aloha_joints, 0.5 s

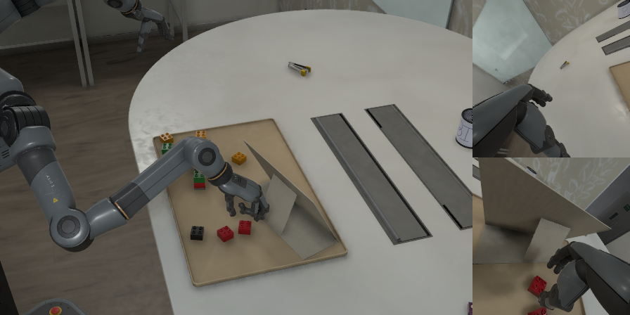R joints -22 53 38 109 37 -83 40, 371 -676 1130, 0 1 -100, 59 -81 -1, 46, tips 16 15 123, 26 78 125, 6 78 125, -13 41 66. L joints 99 32 -62 73 -114 89 -120, 601 -83 1312, 0 0 -100, -100 0 0, 96, tips 17 13 122, 29 -106 123, 6 -107 125, -18 -107 121. Torso joints 799. Camera -498 -1458 2225, 57 54 -62, 68 -73 0
[1.732, 0.559, -1.076, 1.276, -1.989, 1.548, -2.100, 1.00, 0.017, 0.013, 0.122, 0.029, -0.106, 0.123, 0.006, -0.107, 0.125, -0.018, -0.107, 0.121, -0.379, 0.932, 0.661, 1.909, 0.650, -1.450, 0.696, 0.48, 0.016, 0.015, 0.123, 0.026, 0.078, 0.125, 0.006, 0.078, 0.125, -0.013, 0.041, 0.066, 0.799]

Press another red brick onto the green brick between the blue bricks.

[1.732, 0.558, -1.077, 1.275, -1.990, 1.548, -2.100, 1.00, 0.017, 0.013, 0.122, 0.029, -0.106, 0.123, 0.006, -0.107, 0.125, -0.018, -0.107, 0.121, -0.388, 0.908, 0.629, 1.903, 0.616, -1.415, 0.701, 0.48, 0.016, 0.015, 0.123, 0.027, 0.079, 0.125, 0.006, 0.078, 0.125, -0.013, 0.041, 0.067, 0.799]
